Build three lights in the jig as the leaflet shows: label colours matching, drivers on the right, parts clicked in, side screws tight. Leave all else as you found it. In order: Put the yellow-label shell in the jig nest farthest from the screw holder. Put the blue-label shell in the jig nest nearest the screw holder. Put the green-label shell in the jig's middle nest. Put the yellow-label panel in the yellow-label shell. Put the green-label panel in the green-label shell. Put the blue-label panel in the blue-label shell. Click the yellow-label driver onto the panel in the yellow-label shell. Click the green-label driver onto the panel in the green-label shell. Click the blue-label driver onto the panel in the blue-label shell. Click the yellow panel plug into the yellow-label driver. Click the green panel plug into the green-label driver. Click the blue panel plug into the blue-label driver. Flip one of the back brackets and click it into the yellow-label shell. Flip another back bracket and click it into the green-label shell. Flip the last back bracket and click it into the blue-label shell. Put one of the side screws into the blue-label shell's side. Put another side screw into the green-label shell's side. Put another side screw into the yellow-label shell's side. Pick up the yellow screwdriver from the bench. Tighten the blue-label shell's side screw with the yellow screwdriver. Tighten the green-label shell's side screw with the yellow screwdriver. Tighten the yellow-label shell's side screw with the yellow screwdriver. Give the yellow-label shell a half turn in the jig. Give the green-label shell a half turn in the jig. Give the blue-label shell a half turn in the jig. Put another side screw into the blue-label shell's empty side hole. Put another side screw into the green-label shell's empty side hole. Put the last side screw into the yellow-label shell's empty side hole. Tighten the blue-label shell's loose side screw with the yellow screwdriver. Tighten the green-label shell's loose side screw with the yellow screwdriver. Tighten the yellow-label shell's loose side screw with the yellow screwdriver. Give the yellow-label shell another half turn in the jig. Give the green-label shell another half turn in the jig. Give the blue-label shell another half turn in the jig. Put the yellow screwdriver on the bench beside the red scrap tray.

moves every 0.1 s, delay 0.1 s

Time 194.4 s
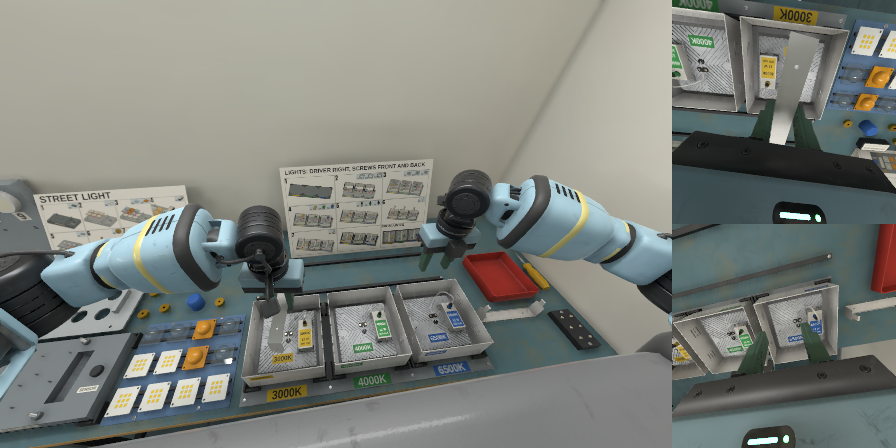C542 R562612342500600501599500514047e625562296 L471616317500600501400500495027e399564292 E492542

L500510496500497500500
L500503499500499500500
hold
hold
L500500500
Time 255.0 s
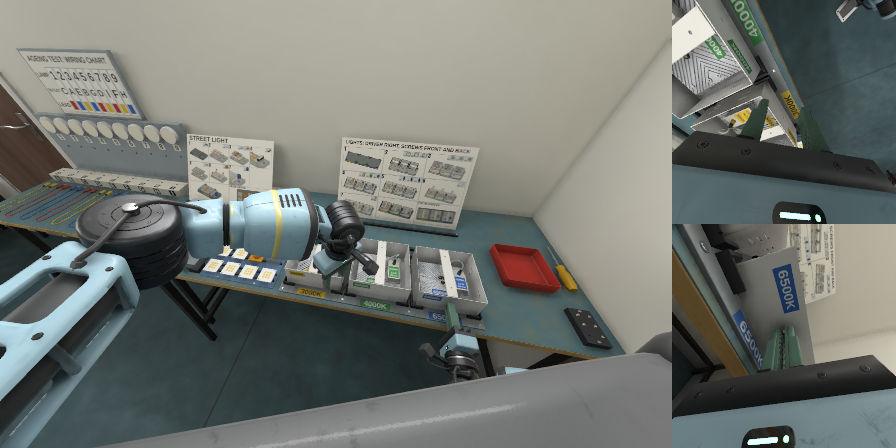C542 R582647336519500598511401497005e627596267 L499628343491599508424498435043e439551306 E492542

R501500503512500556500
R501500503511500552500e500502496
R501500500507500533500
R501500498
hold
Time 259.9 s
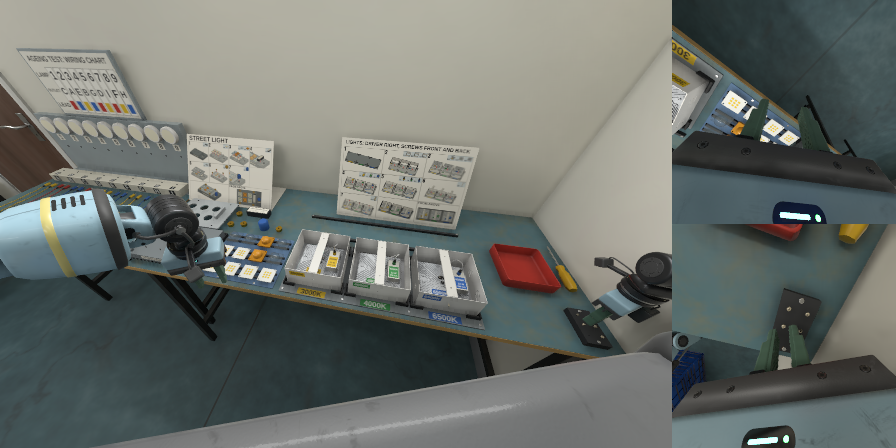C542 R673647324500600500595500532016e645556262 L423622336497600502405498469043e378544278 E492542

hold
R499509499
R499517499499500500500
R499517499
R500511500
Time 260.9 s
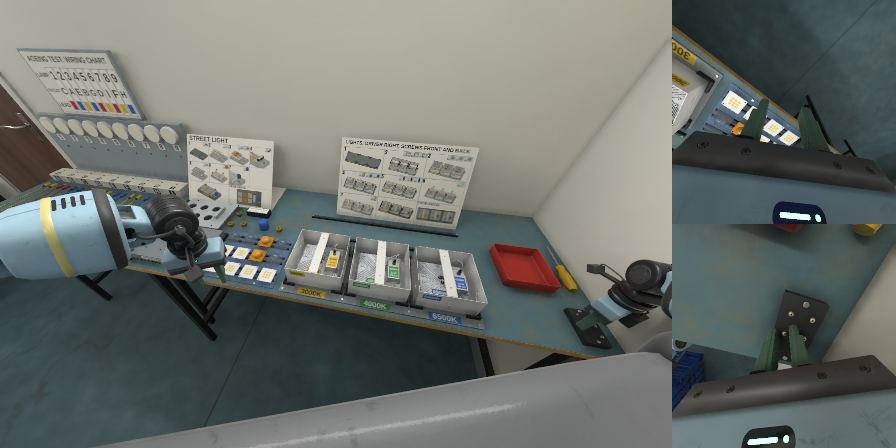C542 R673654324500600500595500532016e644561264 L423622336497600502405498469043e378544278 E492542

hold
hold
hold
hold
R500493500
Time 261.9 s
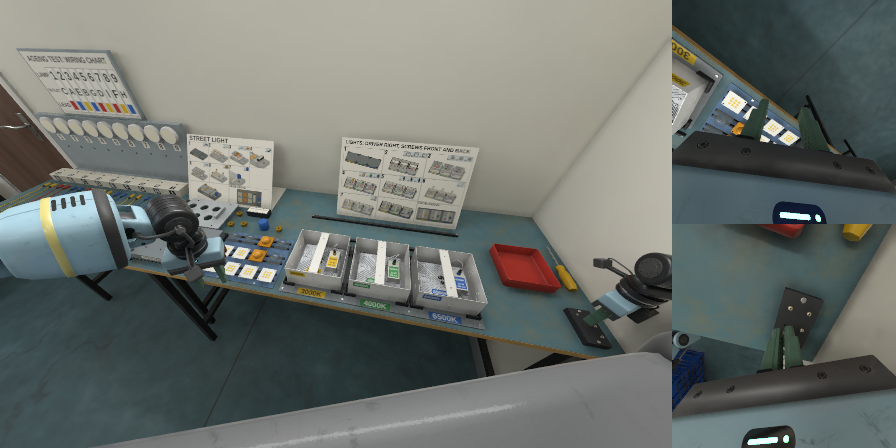C542 R673647324500600500594500533005e645556262 L423622336497600502405498469043e378544278 E492542

R458496499493479498500
R451496498491475498500
R448496498491474497500
R449497497491474497500
R449497497492472495500
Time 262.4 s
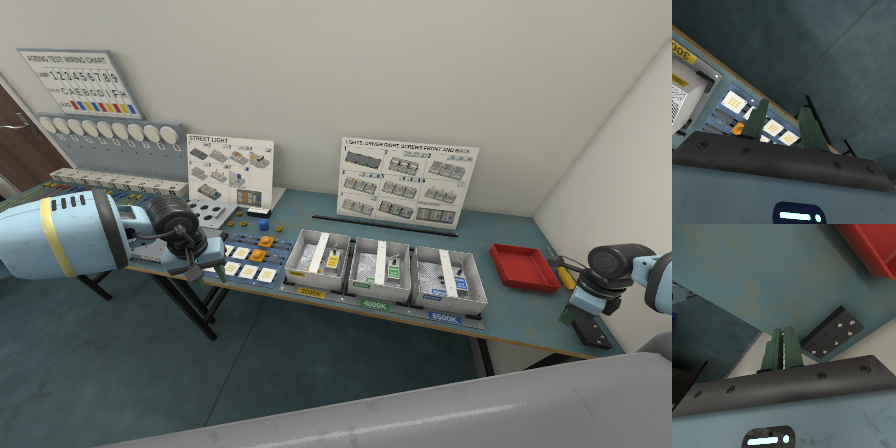C542 R647644323509599486572503570005e645555262 L423622336497600502405498469043e378544278 E492542

R450497497494470492500
R451498497496467488500e494513513
R452499497499465486500
R452499498503465485500
R451501499506467486500
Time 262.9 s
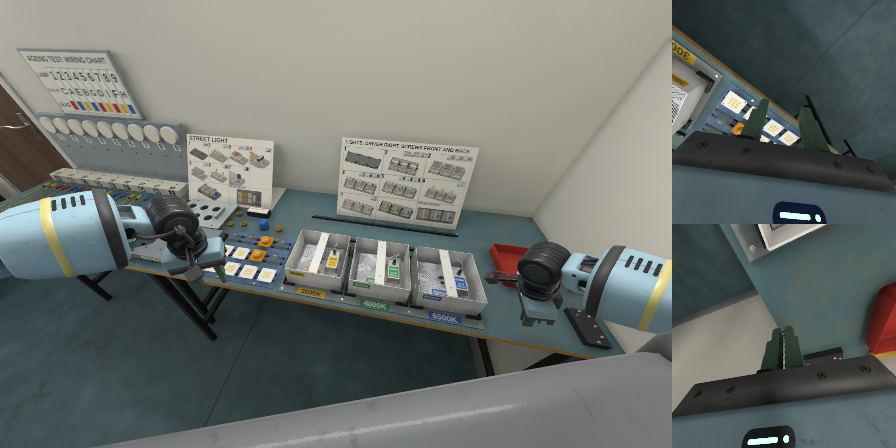C542 R623643322533594490526502597005e643561267 L423622336497600502405498469043e378544278 E492542

R450501502509470487500
R449501504511472489500
R448501505514475491500
R447501506517477492500
R446499508519480494500
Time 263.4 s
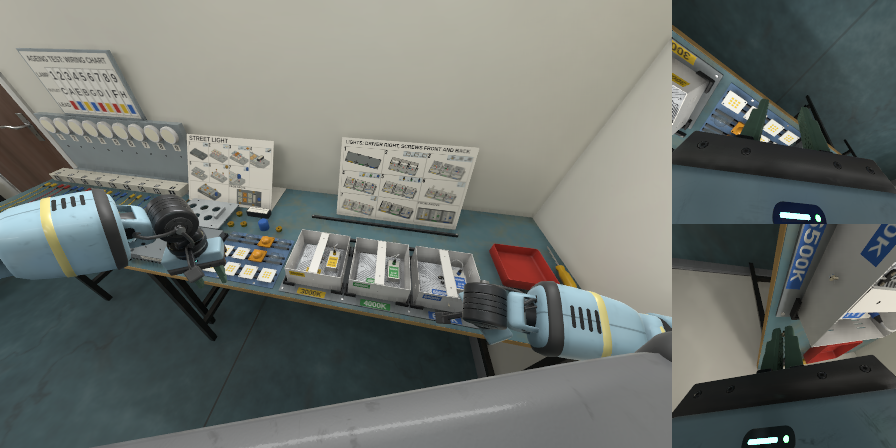C542 R595643322549582530469485594005e635576274 L423622336497600502405498469043e378544278 E492542

R446498509519482496500
R447497512521484496500
R447496515523486496500e466530516
R447496517524488496500
R450497518524489495500
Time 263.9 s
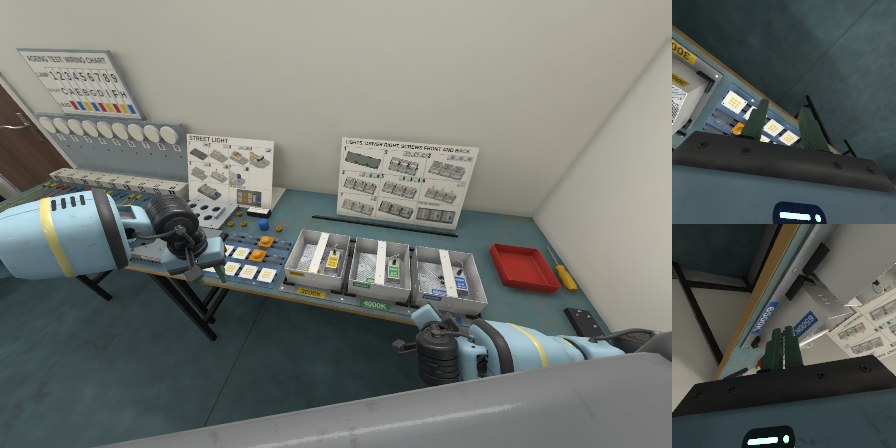C542 R566642328539558572439458567005e619594282 L423622336497600502405498469043e378544278 E492542

R455501516523489494500
R461505513520490493500e468524499
R466509511518491491500e471526489 L500500500
R468511509517492490500e472525486
R471511508515492491500e474520488
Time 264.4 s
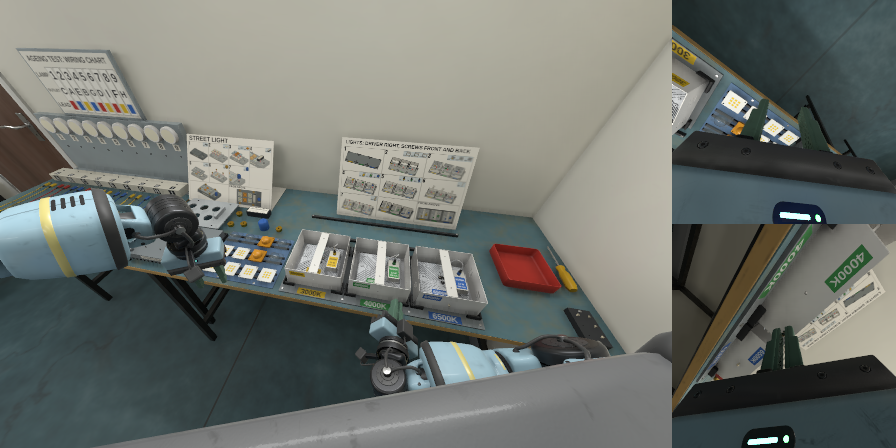C542 R542643336527520594423446534005e600608283 L423621336497600502405498469043e378544278 E492542

R476511506512493492500e478514494
R487506504507496495500
R496503501
hold
hold
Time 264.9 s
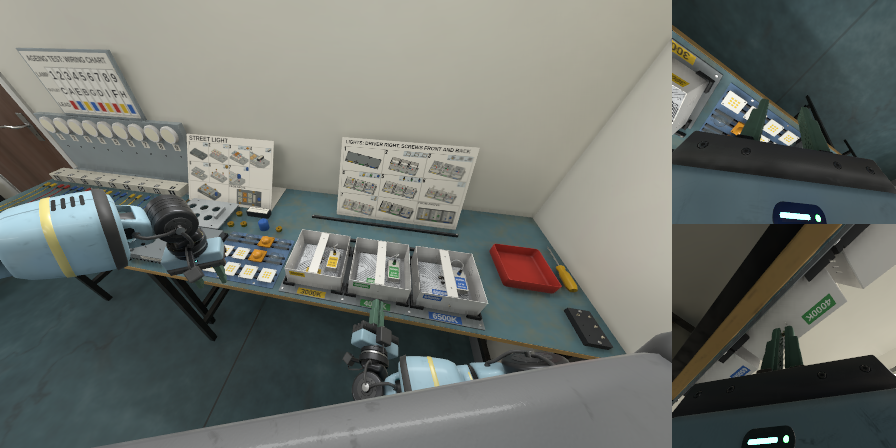C542 R532647338519500598415450516005e591614281 L423621336497600502405498469043e378544278 E492542

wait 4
R501500501
hold
hold
hold
R501497509
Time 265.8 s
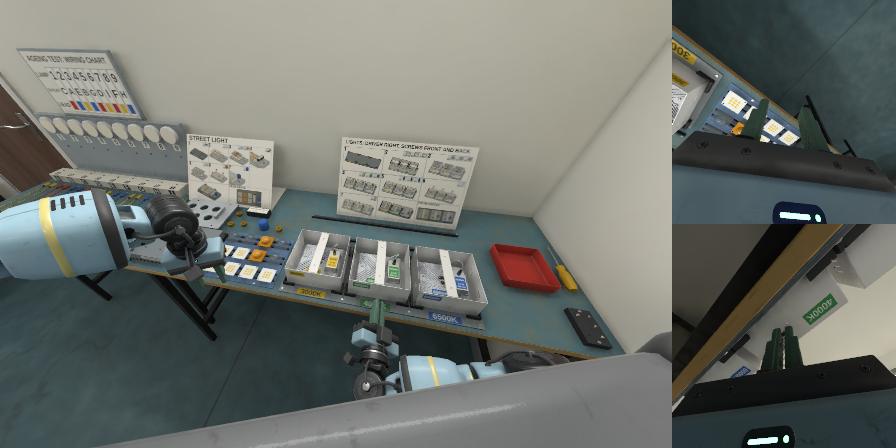C542 R532647339519500598415450517005e591614281 L423621336497600502405498469043e378544278 E492542

R501495516500500501500
R501497514
R501500508
R502500505
R501500504
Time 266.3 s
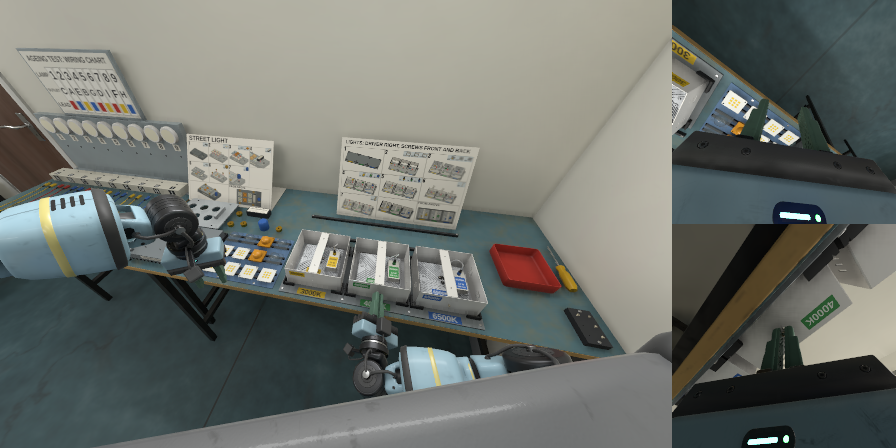C542 R532646344519500598415450517005e591613283 L423622336497600502405498469043e378544278 E492542

R501500504
R500500504
R501500503
R501499503
hold
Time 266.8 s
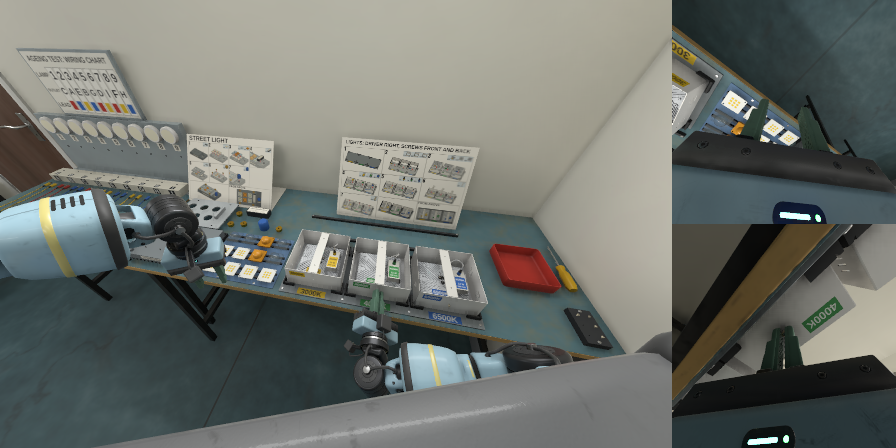C542 R533646346519501598415450517005e591613283 L423621336497600502405498469043e378544278 E492542

hold
hold
R502500502506501523500
R502500502510501545500e500505490
R502500502512501554500
R502500502512501555500
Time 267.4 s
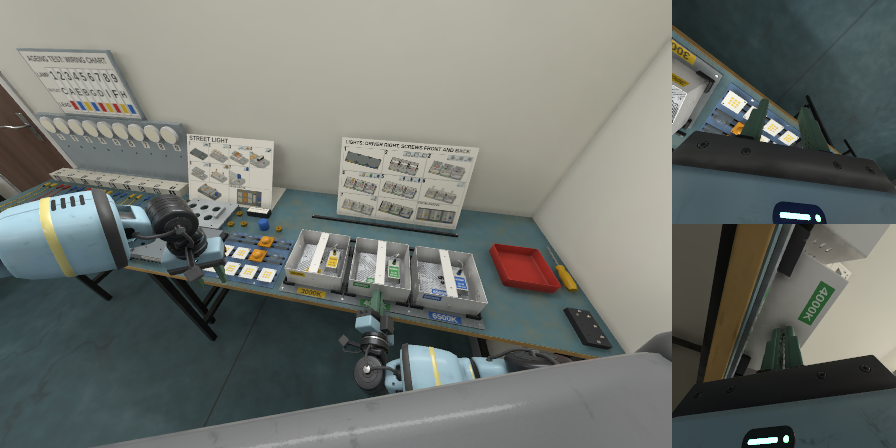C542 R533647346519500598444418511005e591614281 L423621336497600502405498469043e378544278 E492542

R502501502512501555500e501506489
R502500503512501555500
R502500503512501555500
R502500503512501556500e500505489
R502500503512501556500
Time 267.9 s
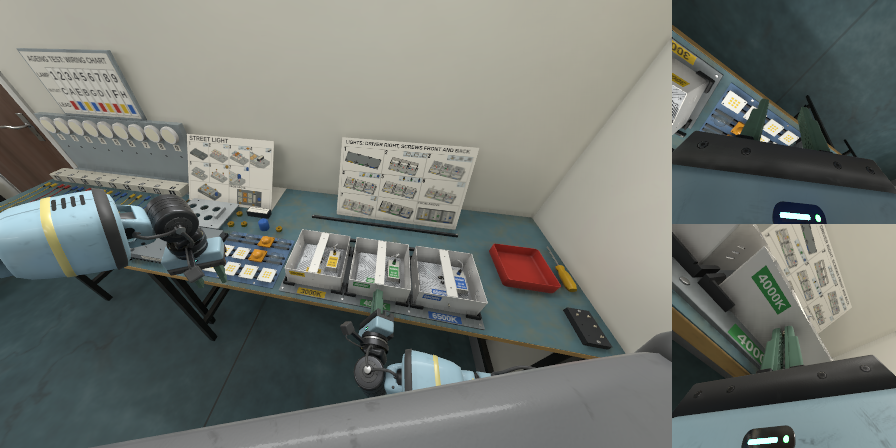C542 R533647346519500598541409492005e591618274 L423622336497600502405498469043e378544278 E492542

R502500502511501552500
R502500500507500532500
R501500498503500512500
hold
hold
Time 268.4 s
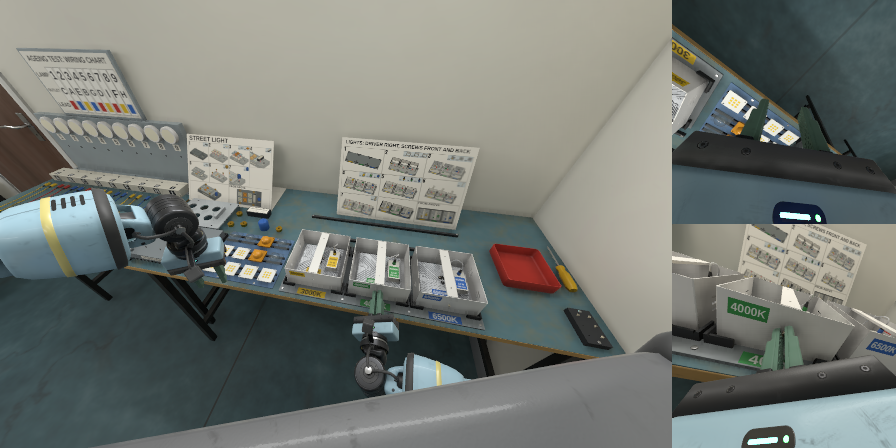C542 R532647346519500598585450484005e591620269 L423622336497600502405498469043e378544278 E492542

R501499498
hold
hold
hold
R502500501
R502500503500501500510
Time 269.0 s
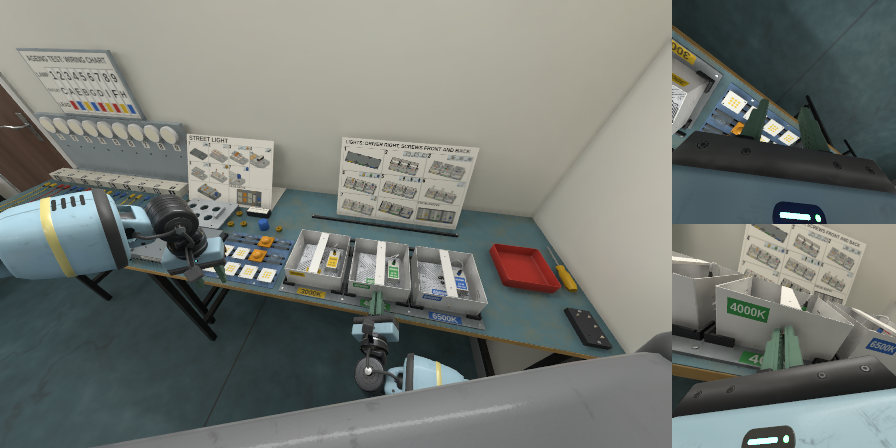C542 R532647345519500598585450484005e591620269 L423622336497600502405498469043e378544278 E492542

R502500503500501500508
hold
R501500501
R501500499
R499500491e501500499
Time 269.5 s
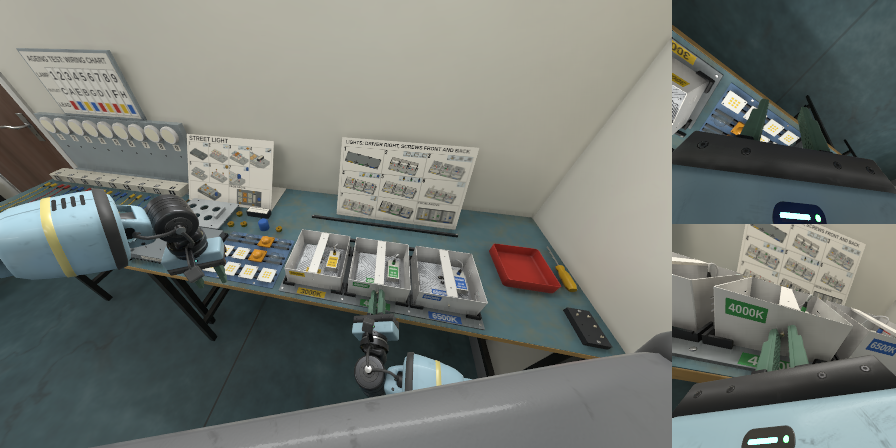C542 R533647346519500598585450484013e591620269 L423622336497600502405498469043e378544278 E492542

R498500481499500498500e503501495
R505498476496501490503e510500492
R517495477492502484500
R532491484489504485500
R545488490488505489500
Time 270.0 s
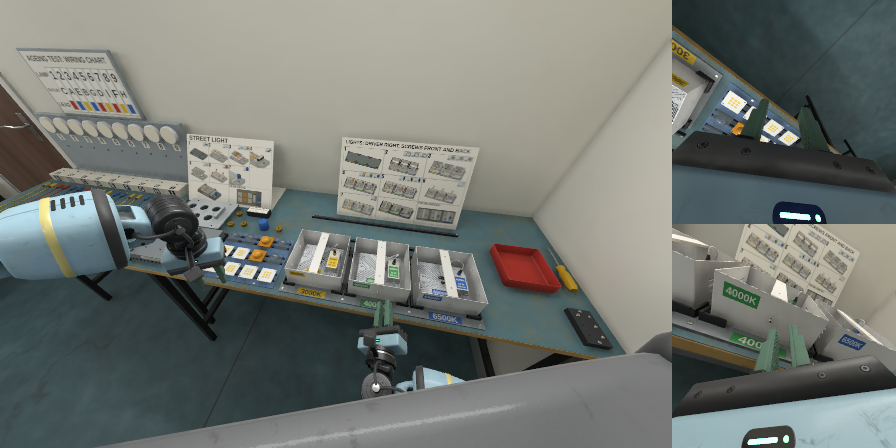C542 R537645336521505598576436487016e596619266 L423621336497600502405498469043e378544278 E492542

R551486492487506490500e541478495
R552487491486506490500e540474497
R551490490483504489500e540471496
R551495487479503487500e540468495
R551500485475501485500e538464497
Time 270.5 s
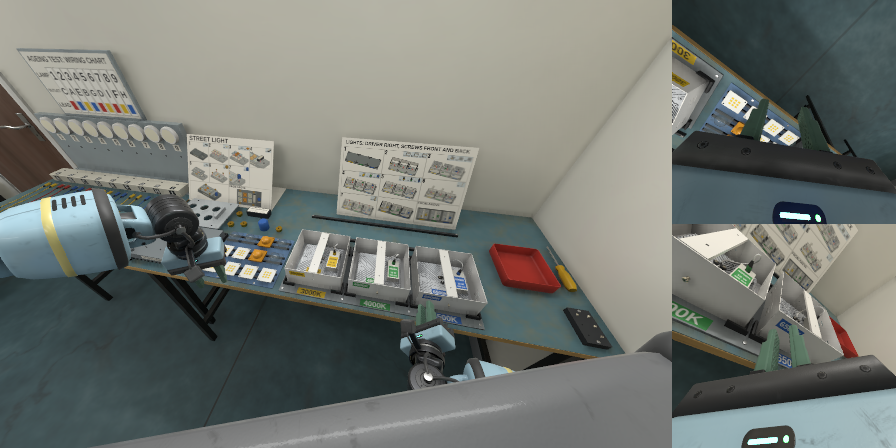C542 R565640331533527590560420502016e617607263 L423622336497600502405498469043e378544278 E492542

R552503484472500484500e535460499
R552505484470500483500e531458500
R553504487470500484500e527457501
R554503491471501485500
R554503494471502487500
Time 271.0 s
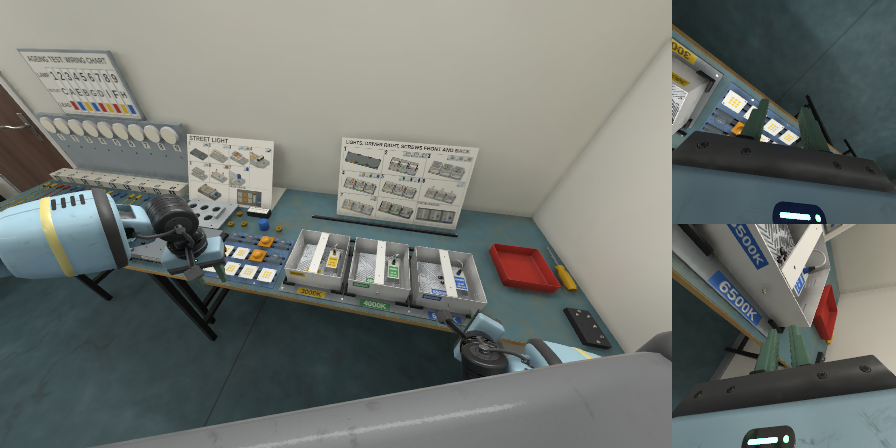C542 R594641323547558567534418546016e635585263 L423622336497600502405498469043e378543278 E492542

R554500498473504490500
R554500500475506494500
R553500502478508498500
R552500505480510501500
R550501506482512505500
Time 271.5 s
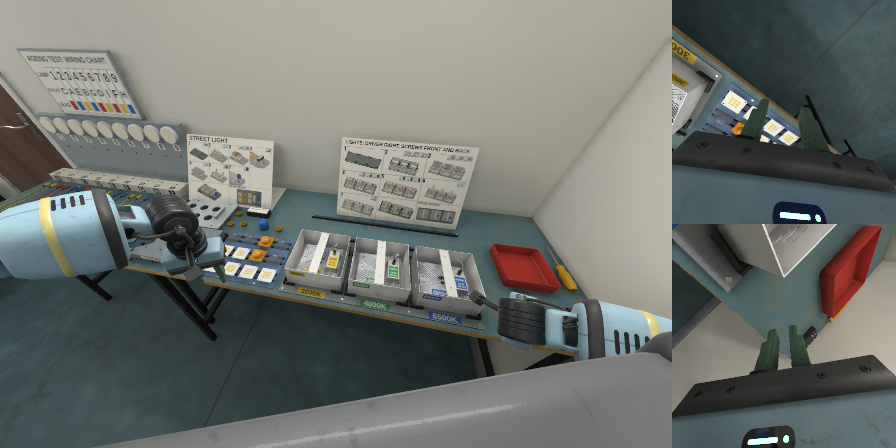C542 R623642323560574531531443576016e643566263 L423622336497600502405498469043e378544278 E492542

R549502506485514509500
R549503505488517513500
R548505505491519517500
R546506506496521520500
R544507507501522521500
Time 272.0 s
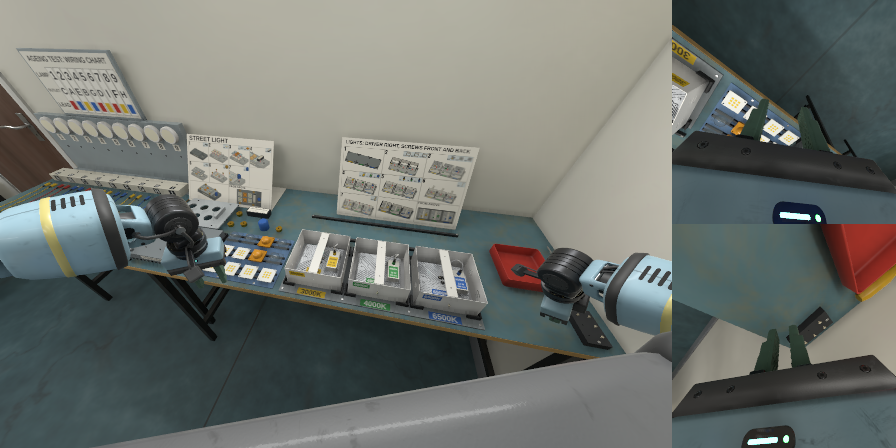C542 R650643326544590495564473572016e645559263 L423622336497600502405498469043e378544278 E492542

R543508508505523522500
R541508508509524522500
R536506508510521518500
R529505507509517514500
R517503504506510509500
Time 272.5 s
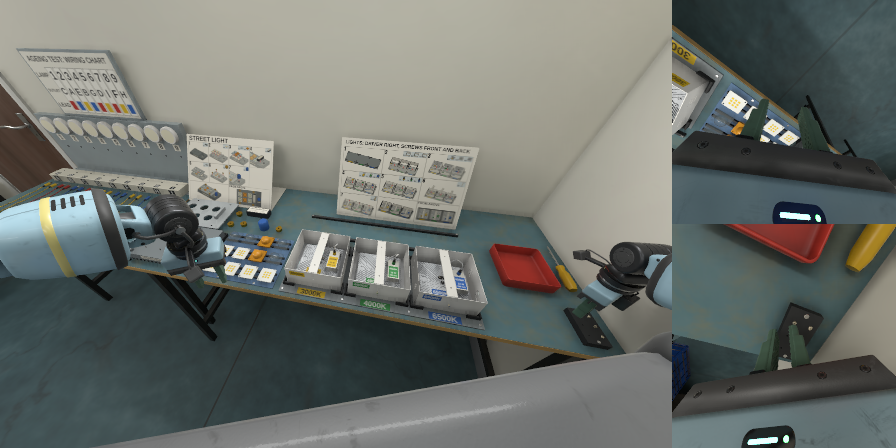C542 R673647331502600498594499535016e642564266 L423622336497600502405498469043e378544278 E492542

R506501501502504503500
R501500500
hold
hold
hold
R500508500
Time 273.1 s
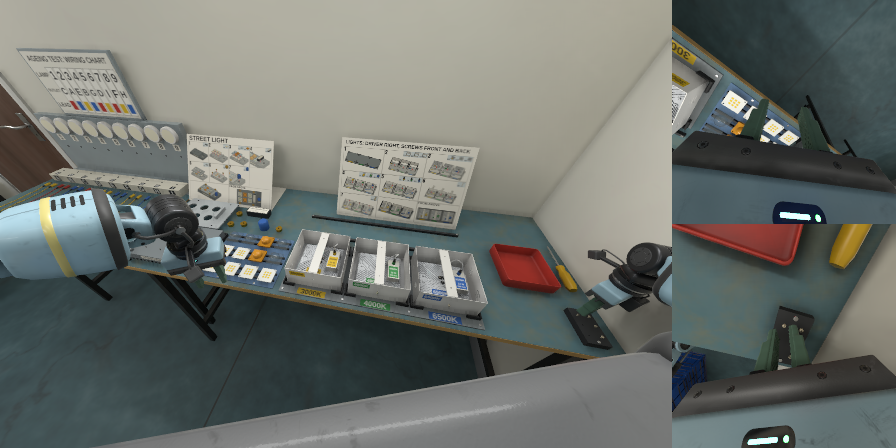C542 R674647331499600500595501532016e642565267 L423622336497600502405498469043e378544278 E492542

R500515500
R500515500
R500510501501500499500
R500505500
R499502499500500500500
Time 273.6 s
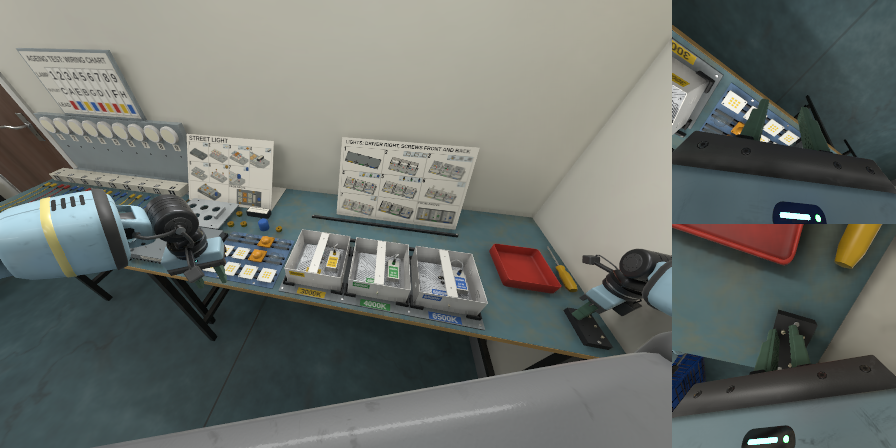C542 R674653331500600500595499532016e641569268 L423622336497600502405498469043e378544278 E492542

hold
R500501500
R500501500500500500484
hold
hold
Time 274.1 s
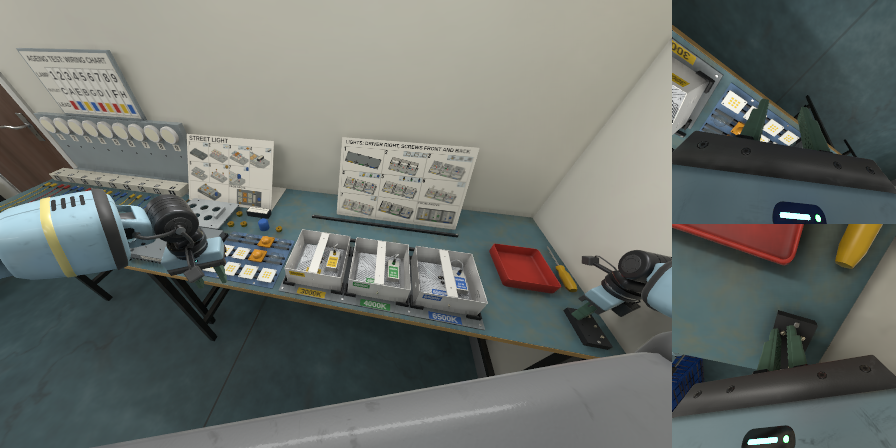C542 R674653331500600501595499532005e641569268 L423622336497600502405498469043e378544278 E492542

hold
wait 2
R500493500
R500485500
R500482500
R497484500499499501500
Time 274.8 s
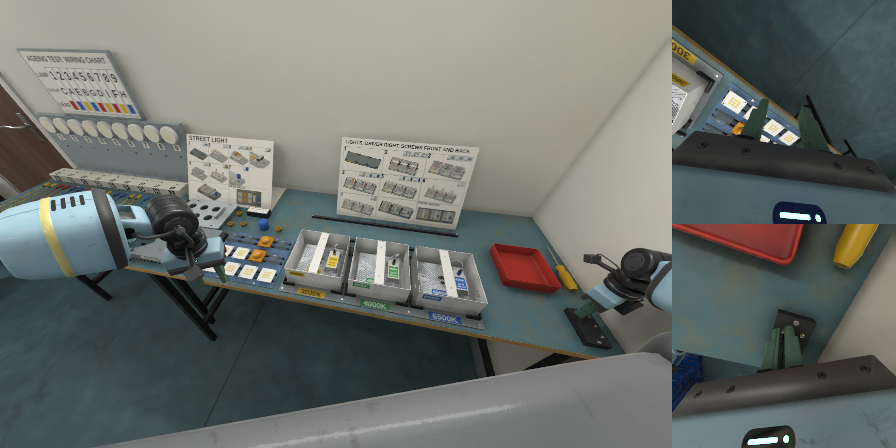C542 R674650331501600501595499532005e641567267 L423621336497600502405498469043e378544278 E492542

R484489498497493501500
R468495496495486501500
R455498493492481501500
R448497493491478501500
R446496493491477501500
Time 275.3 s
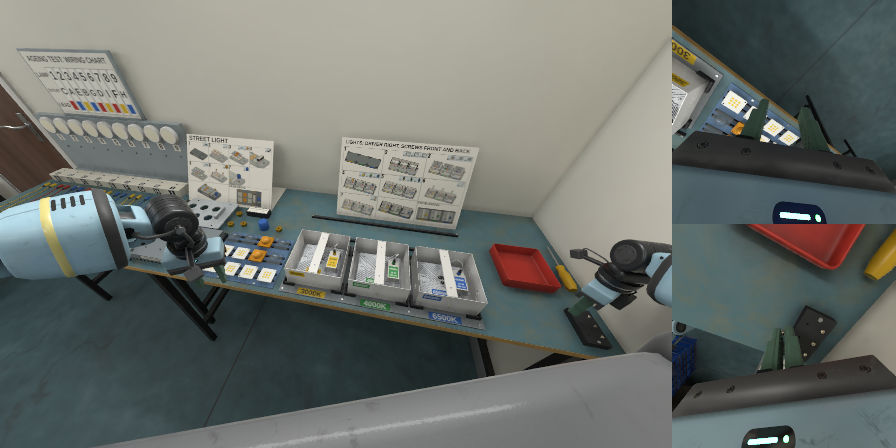C542 R659645329500600491585505552005e644561264 L423622336497600502405498469043e378544278 E492542

R446496493491477502500e498501505
R446497493491476502500e496506509
R447497494491476501500e495510509
R447499492492476500500
R448497493493475499500
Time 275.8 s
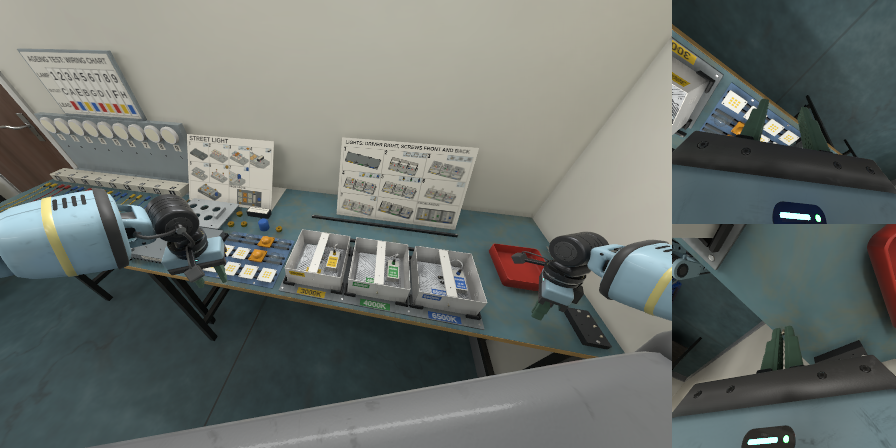C542 R633644326505597477558516580005e642563267 L423622336497600502405498469043e378544278 E492542

R449497494496474497500
R449500495499473495500
R449501495501472494500
R449501496504471493500
R449500499507472493500
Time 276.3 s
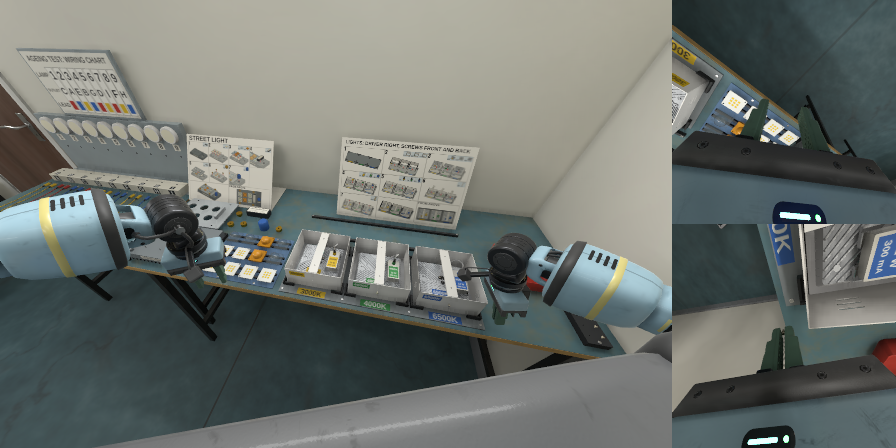C542 R605643322524595479514518597005e637573274 L423621336497600502405498469043e378544278 E492542

R448500502509473494500
R447500505511476495500
R446501508513478496500
R445500511515480498500
R445499512516482499500
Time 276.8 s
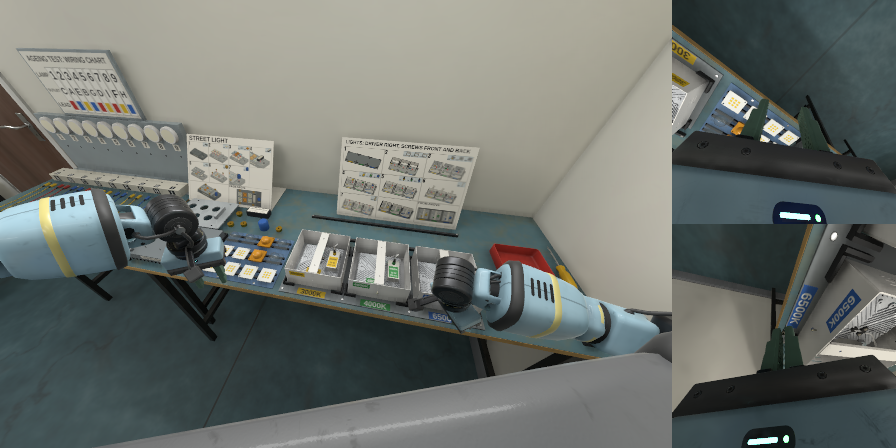C542 R576643324537592512467501595005e625586283 L423621336497600502405498469043e378544278 E492542

R445499512517484499500
R445499512517485499500
R445499512517487499500
R445499512518488500500
R445497513519489500500e459512515
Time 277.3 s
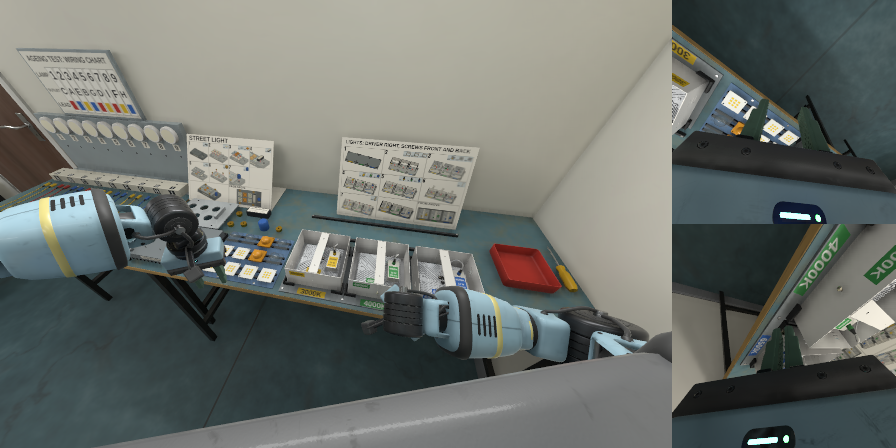C542 R546642330530582549441476577005e606597292 L423621336497600502405498469043e378544278 E492542

R445497514520491499500e456510514
R446496515521493498500e452509512
R446495516522494497500
R447496517522495496500
R449499517522496495500
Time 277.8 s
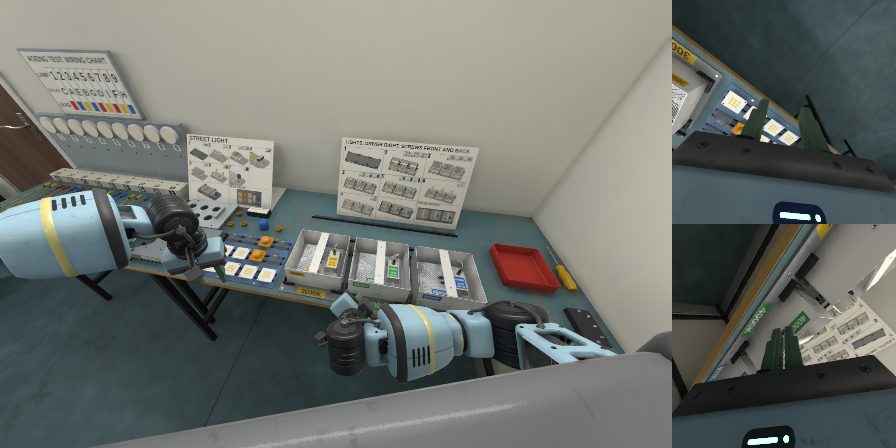C542 R513640339522552583428451549005e575604300 L423622336497600502405498469043e378544278 E492542

R455503515521496494500
R462507512519497493500
R466512510517498493500
R469515508516498492500
R473516506514498492500
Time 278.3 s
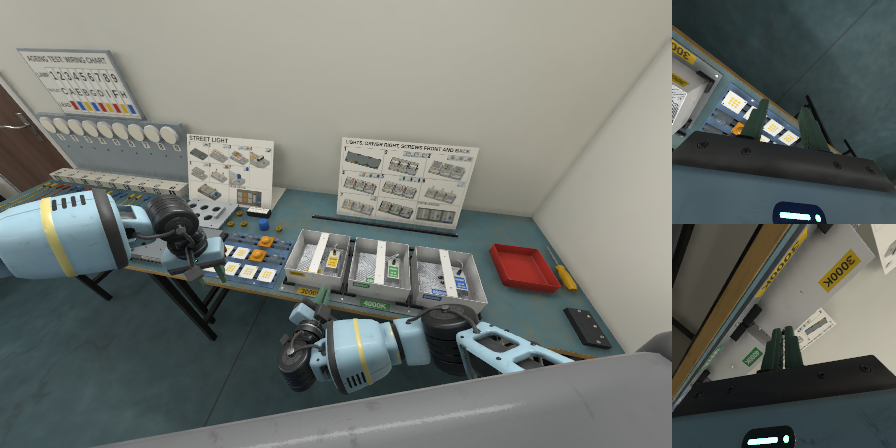C542 R490643346520515597420446525005e548607295 L423622336497600502405498469043e378544278 E492542

R479515505511499493500
R489510503506499496500
hold
R502502501499500500500
hold
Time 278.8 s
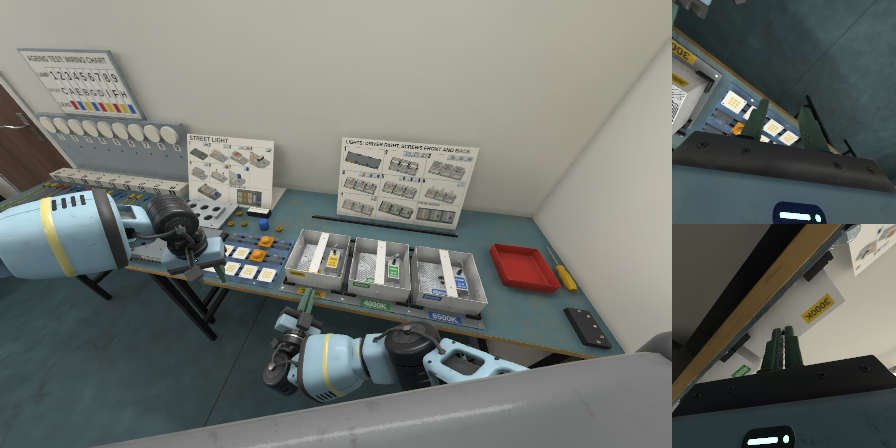C542 R483647348518499598415450516005e538608290 L423622336497600502405498469043e378544278 E492542

R501501500
hold
hold
hold
R501498510
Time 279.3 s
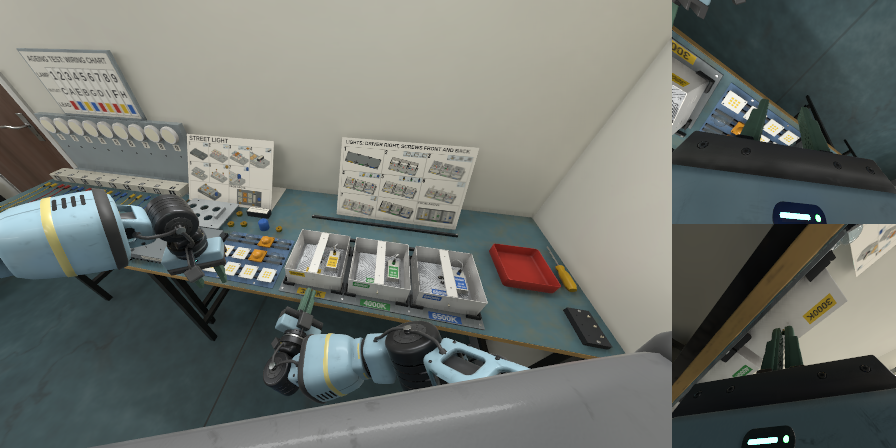C542 R483647348519500598415450516005e538608290 L423622336497600502405498469043e378544278 E492542

R501495519
R501496517499501500500
R501500508
R501500504500500500500
R501499504
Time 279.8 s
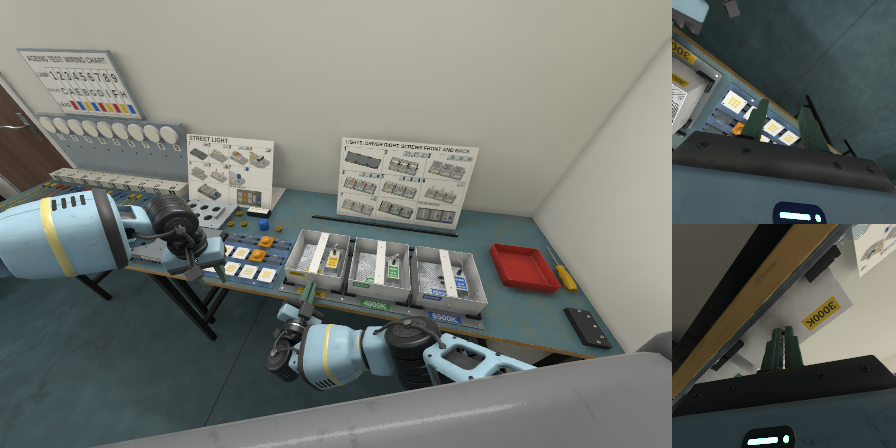C542 R483646354520501598415450517005e538606291 L423622336497600502405498469043e378544278 E492542

R501500504
R501500504
R501500504
hold
R501501504
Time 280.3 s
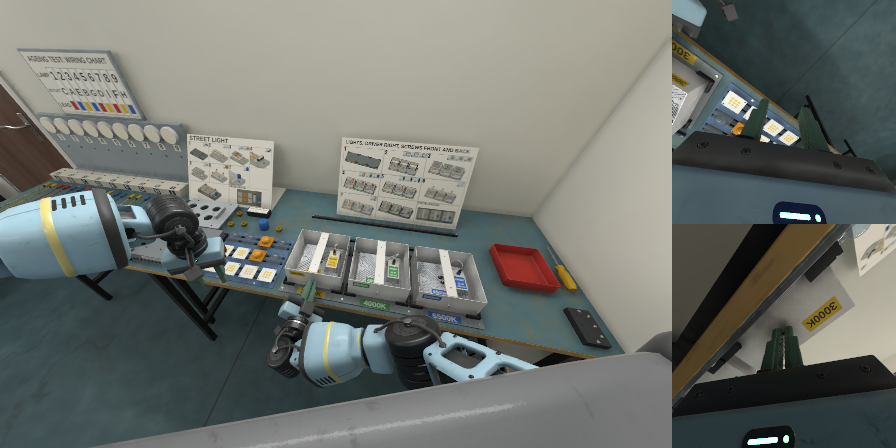C542 R484646356519500598415450517005e538606292 L423622336497600502405498469043e378544279 E492542

hold
hold
R501501503505500523500e501501500
R502501503510501546500
R502501503511501554500
R502501503511501555500
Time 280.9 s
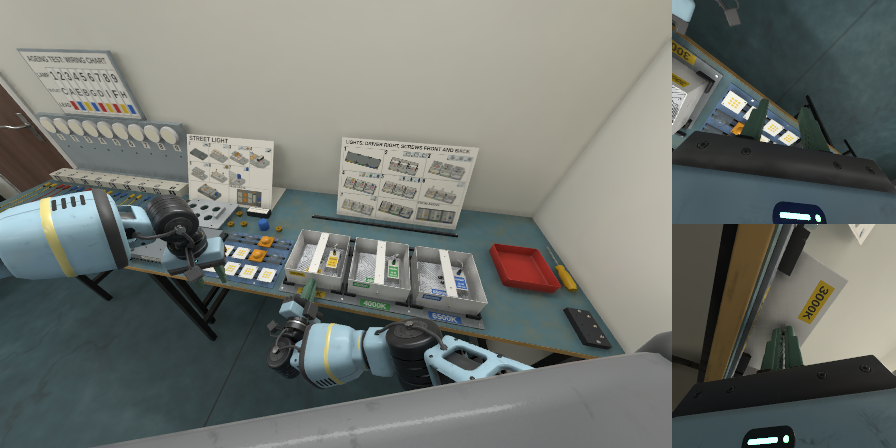C542 R484646356520500598452413509005e539608290 L423622336497600502405498469043e378544278 E492542

R502501503511501555500
R502501503512501555500e502505494
R502501503512501555500
R502501503512501556500
R502501503512501556500
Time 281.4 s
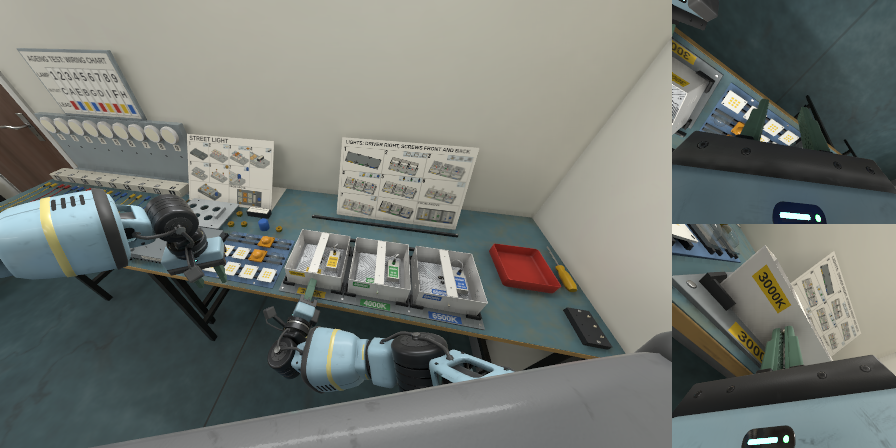C542 R484646356519500598541409492005e540611287 L423621336497600502405498469043e378544278 E492542

R502501503511501552500
R501500501507501533500
R501500498
hold
hold
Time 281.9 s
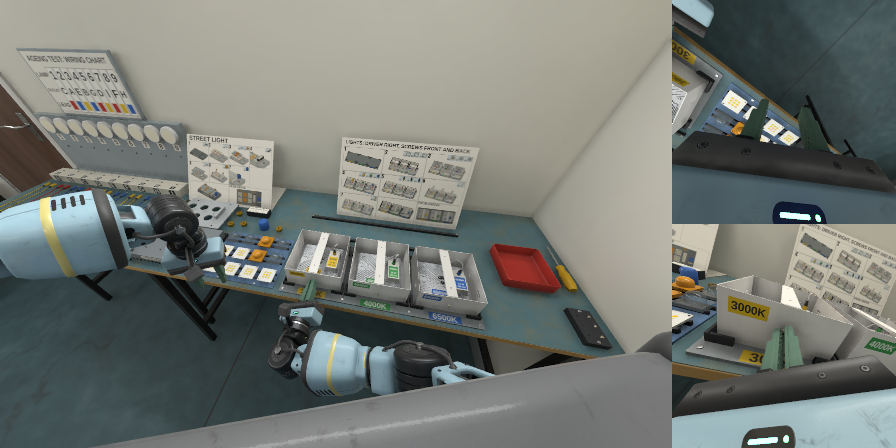C542 R484647355519500598585450484005e540613283 L423622336497600502405498469043e378544278 E492542

hold
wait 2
R502500501
R502500503500501501510
R502500503500501500508
Re500498504
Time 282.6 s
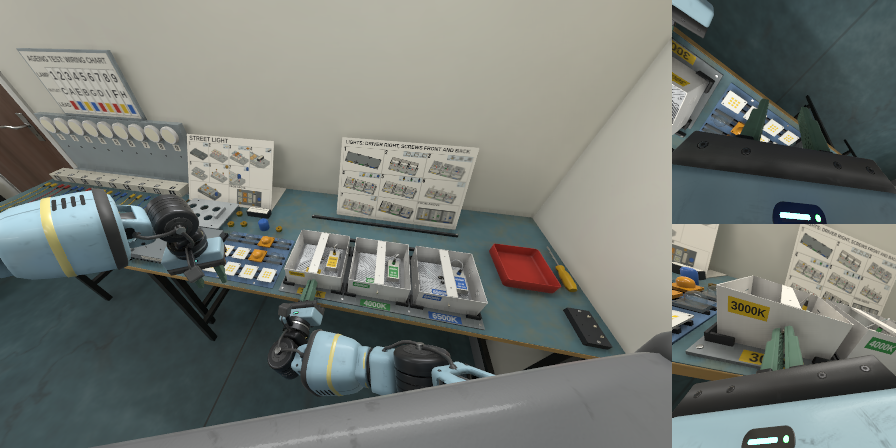C542 R484647356519500598585450483008e540613283 L423622336497600502405498469043e378544278 E492542

R500500500500500500500
R500500498
R498500489500500499500
R496499481499499499507
R497493482495495500500
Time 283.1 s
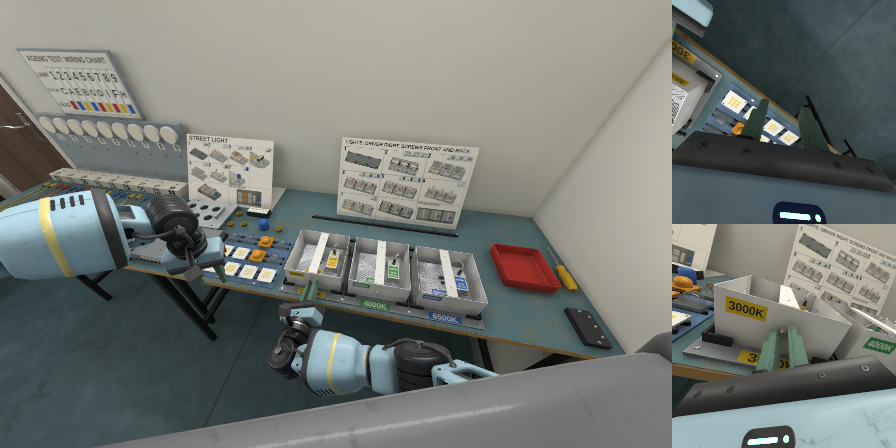C542 R483647353519500598584449484013e541614283 L423621336497600502405498469043e378544278 E492542

R500486487491491501500
R504484491488489504500
R508485494484488511500e546498512
R511486496481488516500e549496511
R513486497478490518500e548494508
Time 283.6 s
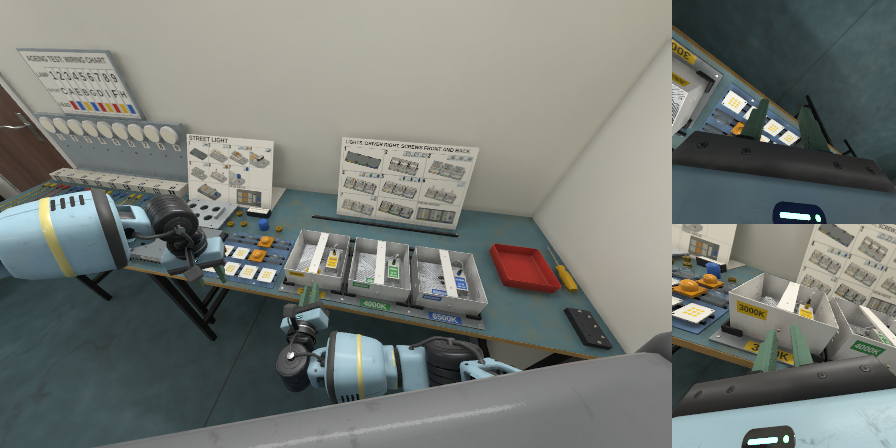C542 R485641347503520598589455507020e559615287 L423622336497600502405498469043e378544278 E492542

R518488497473493518500e544493507
R522487498468496516500e540489508
R525488497465500512500e530487509
R528488496463504507500e518486512
R530490494461506502500e508485515
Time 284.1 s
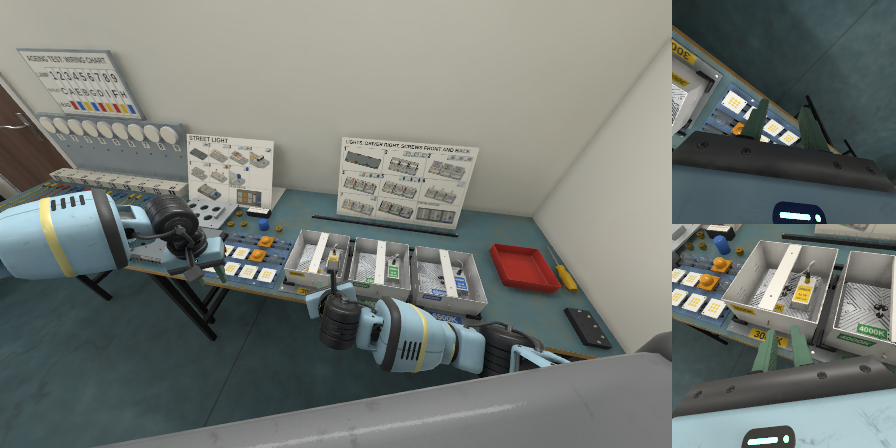C542 R495634345481565574595494529020e581610291 L423621336497600502405498469043e378544278 E492542

R534488490459507496500
R537484487458507491500
R532484485463506489500e494477524
R525485486471504490500e499474524
R515491492484502494500e501482515
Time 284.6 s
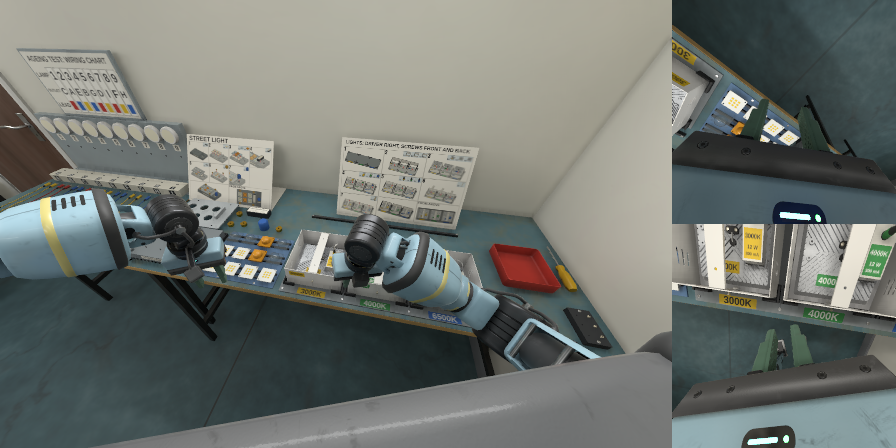C542 R513627339494599514598503517020e582601301 L423622336497600502405498469043e378544278 E492542

R505497497494501497500
hold
hold
hold
hold
